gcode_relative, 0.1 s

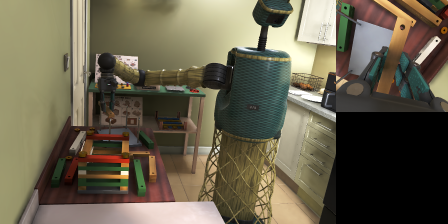R 421 -711 191, 13 11 -98, 63 -78 0, 27. Base. Camera 1750 -95 626, -93 -21 -29, -25 97 9

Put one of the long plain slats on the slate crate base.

G91 G1 X0.1 Y-0.8 Z-4.7 A0.0 B0.0 C0.0 S0.0
